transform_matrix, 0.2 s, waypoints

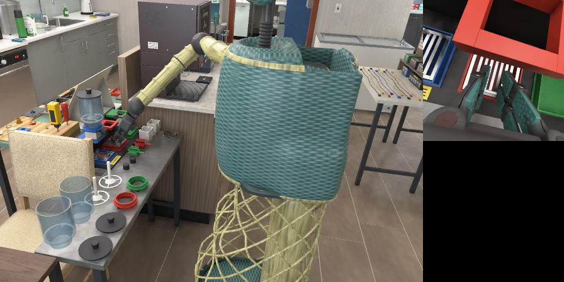R 761 -489 60, 49 -5 -87, -10 -100 0, 23. Base. Camera 126 1157 952, 6 -88 -46, -99 -10 4
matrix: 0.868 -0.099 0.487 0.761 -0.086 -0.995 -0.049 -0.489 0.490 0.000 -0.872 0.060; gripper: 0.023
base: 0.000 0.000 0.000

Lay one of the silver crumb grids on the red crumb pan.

matrix: 0.867 -0.099 0.488 0.763 -0.085 -0.995 -0.052 -0.490 0.491 0.004 -0.871 0.059; gripper: 0.000
